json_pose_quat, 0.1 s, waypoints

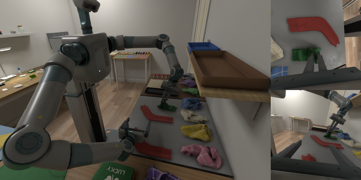R 409 -172 832, 0 98 -21, 100 0 0, 127. L 536 104 819, -30 1 -95, -95 3 31, 14. Camera 591 -769 1377, -27 85 -46, 96 28 -5
{"right": {"position": [0.409, -0.172, 0.832], "rotation": [0.445, -0.548, -0.551, -0.446], "gripper": 0.127}, "left": {"position": [0.536, 0.104, 0.819], "rotation": [0.106, 0.687, -0.710, -0.113], "gripper": 0.014}}

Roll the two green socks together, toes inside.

{"right": {"rotation": [0.442, -0.548, -0.553, -0.445]}, "left": {"position": [0.527, 0.103, 0.824], "rotation": [0.180, 0.671, -0.693, -0.191], "gripper": 0.013}}
